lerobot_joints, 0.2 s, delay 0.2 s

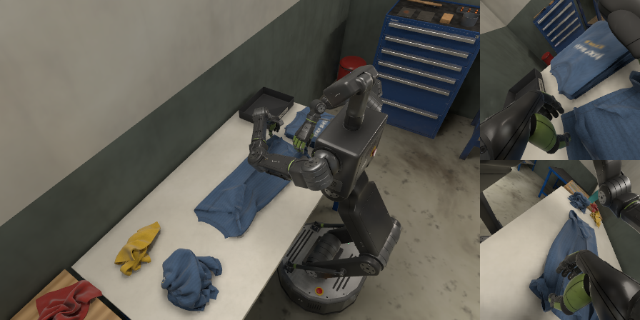R joints 30 71 -54 133 84 -54 -36, 278 -174 74, 0 1 -100, 8 100 1, 41, tips 15 19 124, 21 75 126, 4 75 125, -13 75 122, -28 77 109. L joints 62 -6 -68 60 72 -63 -31, 475 -184 74, 0 0 -100, -5 100 0, 38, tips 14 -20 124, 21 -74 126, 4 -74 126, -12 -74 122, -28 -76 109. Torso joints 437. Base. Camera -245 962 1294, 45 -52 -73, -80 -60 -6
{"right_j1.pos": 30.4, "right_j2.pos": 71.0, "right_j3.pos": -54.0, "right_j4.pos": 133.2, "right_j5.pos": 83.7, "right_j6.pos": -53.7, "right_j7.pos": -35.9, "right_grip.pos": 43, "right_thumb_x.pos": 14.8, "right_thumb_y.pos": 18.8, "right_thumb_z.pos": 124.0, "right_index_x.pos": 21.3, "right_index_y.pos": 74.9, "right_index_z.pos": 125.5, "right_middle_x.pos": 3.7, "right_middle_y.pos": 75.0, "right_middle_z.pos": 125.2, "right_ring_x.pos": -12.9, "right_ring_y.pos": 75.3, "right_ring_z.pos": 121.8, "right_little_x.pos": -28.0, "right_little_y.pos": 77.1, "right_little_z.pos": 109.5, "left_j1.pos": 62.1, "left_j2.pos": -6.3, "left_j3.pos": -68.4, "left_j4.pos": 60.2, "left_j5.pos": 72.1, "left_j6.pos": -62.9, "left_j7.pos": -31.3, "left_grip.pos": 40, "left_thumb_x.pos": 14.5, "left_thumb_y.pos": -20.3, "left_thumb_z.pos": 124.4, "left_index_x.pos": 21.3, "left_index_y.pos": -73.6, "left_index_z.pos": 125.7, "left_middle_x.pos": 3.7, "left_middle_y.pos": -73.9, "left_middle_z.pos": 125.9, "left_ring_x.pos": -12.4, "left_ring_y.pos": -74.4, "left_ring_z.pos": 121.7, "left_little_x.pos": -27.8, "left_little_y.pos": -76.1, "left_little_z.pos": 109.4, "t1.pos": 437.4, "forward.pos": 0.0, "left.pos": 0.0, "turn_left.pos": 0.0}

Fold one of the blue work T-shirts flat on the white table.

{"right_j1.pos": 30.6, "right_j2.pos": 70.1, "right_j3.pos": -54.5, "right_j4.pos": 132.0, "right_j5.pos": 85.3, "right_j6.pos": -54.9, "right_j7.pos": -39.9, "right_grip.pos": 43, "right_thumb_x.pos": 14.9, "right_thumb_y.pos": 18.6, "right_thumb_z.pos": 124.0, "right_index_x.pos": 21.3, "right_index_y.pos": 75.0, "right_index_z.pos": 125.5, "right_middle_x.pos": 3.7, "right_middle_y.pos": 75.1, "right_middle_z.pos": 125.2, "right_ring_x.pos": -12.8, "right_ring_y.pos": 75.5, "right_ring_z.pos": 121.8, "right_little_x.pos": -27.9, "right_little_y.pos": 76.4, "right_little_z.pos": 109.4, "left_j1.pos": 64.3, "left_j2.pos": -9.2, "left_j3.pos": -71.9, "left_j4.pos": 54.2, "left_j5.pos": 77.4, "left_j6.pos": -60.7, "left_j7.pos": -35.8, "left_grip.pos": 40, "left_thumb_x.pos": 14.7, "left_thumb_y.pos": -20.8, "left_thumb_z.pos": 124.4, "left_index_x.pos": 21.3, "left_index_y.pos": -73.7, "left_index_z.pos": 125.7, "left_middle_x.pos": 3.8, "left_middle_y.pos": -73.1, "left_middle_z.pos": 125.8, "left_ring_x.pos": -12.4, "left_ring_y.pos": -74.5, "left_ring_z.pos": 121.6, "left_little_x.pos": -27.7, "left_little_y.pos": -75.5, "left_little_z.pos": 109.4, "t1.pos": 436.5, "forward.pos": 0.0, "left.pos": -0.2, "turn_left.pos": 0.0}
